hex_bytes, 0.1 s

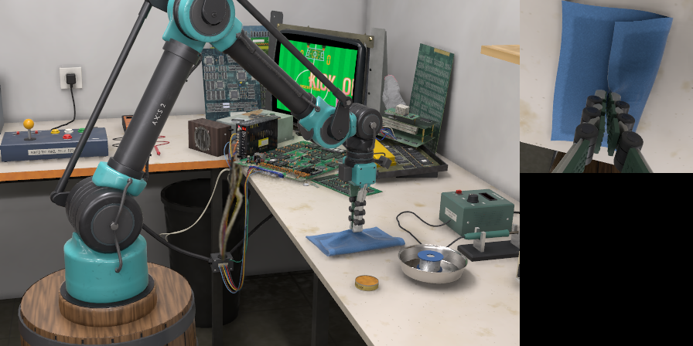R 241 662 1659, 0 100 0, 33 0 -94, 2. Camera 715, 0 31 95, 100 -1 0

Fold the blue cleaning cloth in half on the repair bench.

80174582F800800800FFF
